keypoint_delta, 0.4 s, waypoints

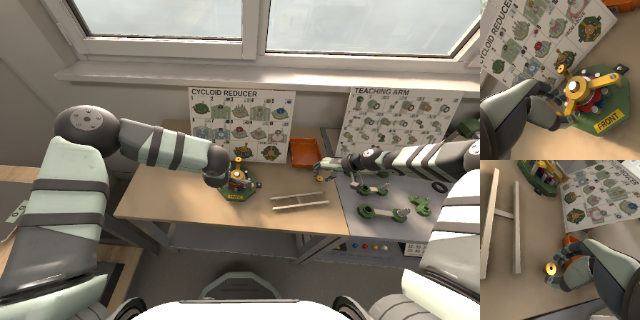R 326 611 395, -1 100 0, -77 -1 64, 30, tips 12 18 104, 20 60 106, 6 61 105, -8 33 56. L -51 564 356, -1 100 0, 0 0 -100, 29, tips 12 -18 105, 20 -58 105, 5 -60 105, -8 -34 55. Base. Head 0 52. Camera 646, 0 79 62, 100 0 0

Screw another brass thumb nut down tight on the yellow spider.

R499500501504499497498500503t500500500i500500500m500500500r500500499 L464500511502500498502500498t500500500i500498500m499500500r500500499 B500500500
